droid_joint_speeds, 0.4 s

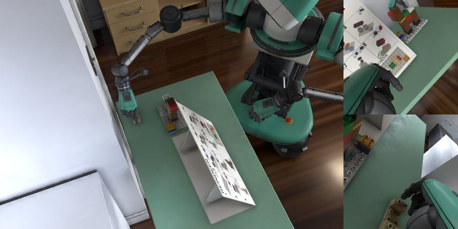R joints 108 61 -100 52 129 -61 -62, 652 -467 32, 0 0 -100, 75 66 0, 53, tips 15 1 124, 15 93 126, 6 43 74, -10 40 66, -21 39 60. L joints 87 52 -61 123 81 -68 9, 486 56 123, 0 -4 -100, -52 85 -3, 30, tips 15 -16 124, 15 -77 125, 7 -44 74, -10 -40 66, -22 -39 59. Torso joints 105. Base. Camera 1369 249 1546, -44 -31 -84, -47 88 -8

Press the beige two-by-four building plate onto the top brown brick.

[-0.09, -0.03, 0.03, -0.05, 0.04, 0.03, -0.08, 0.45, 0.000, 0.000, 0.000, 0.000, 0.000, 0.000, 0.000, 0.000, 0.000, 0.000, 0.000, 0.000, 0.000, 0.000, 0.000, 0.00, 0.00, 0.00, 0.00, 0.00, 0.00, 0.00, 0.69, 0.000, 0.000, 0.000, 0.000, 0.000, 0.000, 0.000, 0.000, 0.000, 0.000, 0.000, 0.000, 0.000, 0.000, 0.000, 0.000, 0.000, 0.000, 0.000]
